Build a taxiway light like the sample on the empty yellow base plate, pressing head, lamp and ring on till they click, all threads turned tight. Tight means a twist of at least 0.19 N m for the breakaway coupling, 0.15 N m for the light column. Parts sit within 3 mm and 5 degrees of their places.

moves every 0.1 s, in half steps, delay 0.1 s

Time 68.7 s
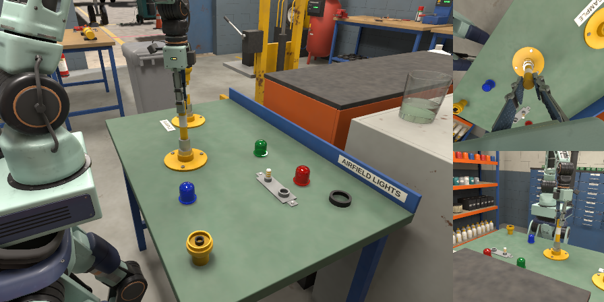C529 R465580473500600499519501598024e435459408

R500500500504606502500
R499500502502608501500
R501500503502606501500
R501500503503606499500
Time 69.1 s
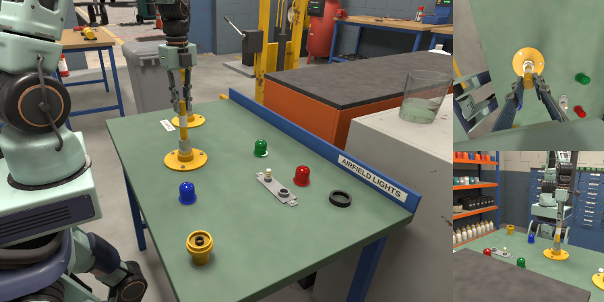C529 R465580473500600499585501553024e433459410

R501500503502606501500
R501500503502608501500e480500511
R501500503500606500500
R501500503500606500500
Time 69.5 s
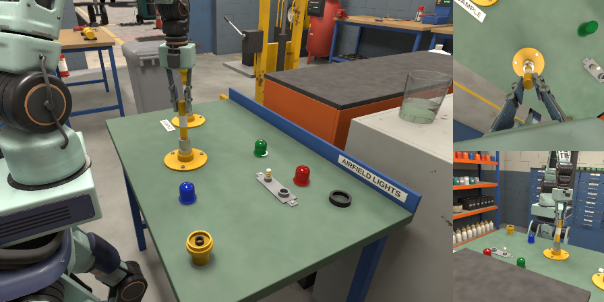C529 R465580473500600500597500475024e429459411

R501500503502606501500
R501500503502606501500
R501500503502606501500
R501500503502606501500
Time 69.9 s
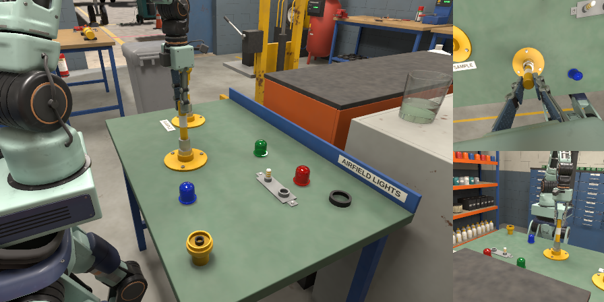C529 R465581473500600499548499412024e426459413

R501502503502606501500
R501502503502606501500
R502502501502606501500
R502502501503608499500
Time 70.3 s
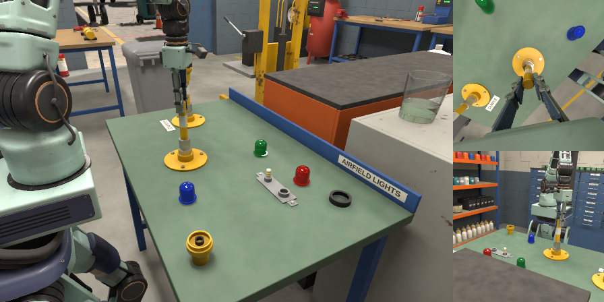C529 R465581473500600499470499405024e423460415

R502502501503608499500
R502502501502606501500e477502512
R499502502502606501500
R499502502500606500500
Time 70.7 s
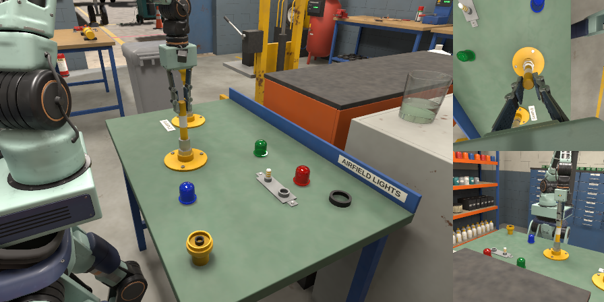C529 R465581473499600500410499456024e420460418

R500502500500608500500
R500502500500608500500
R499502502500602500500
R499502502500578500500e479508517
